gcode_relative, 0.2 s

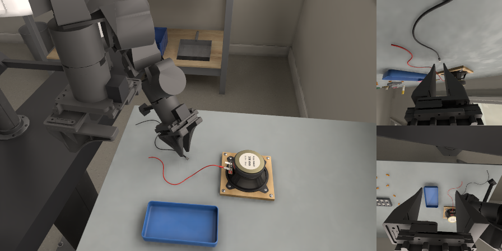R 259 -98 1019, 0 -3 -100, -4 100 -3, 75. L 390 50 824, 56 -31 -77, 49 87 0, 18. Camera 516 -370 1359, -18 68 -71, 97 23 -2

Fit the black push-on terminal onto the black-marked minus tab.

T2 G91 G1 X1.0 Y-0.3 Z-8.0 A0.1 B0.0 C-0.1 S18.3
